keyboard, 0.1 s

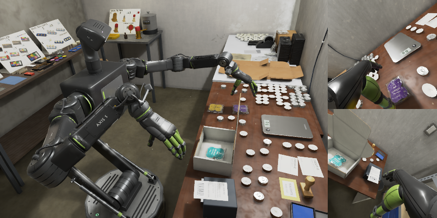R -34 522 582, 0 100 0, 92 0 -39, 96, tips 15 -12 123, 21 106 124, 4 106 125, -13 107 122, -28 104 102. L 388 648 1122, 3 100 0, -97 3 24, 96, tips 15 12 123, 21 -105 124, 4 -106 125, -13 -107 121, -28 -104 102. Base. Camera 761, -4 54 84, 100 8 0

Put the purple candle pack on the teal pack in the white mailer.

-
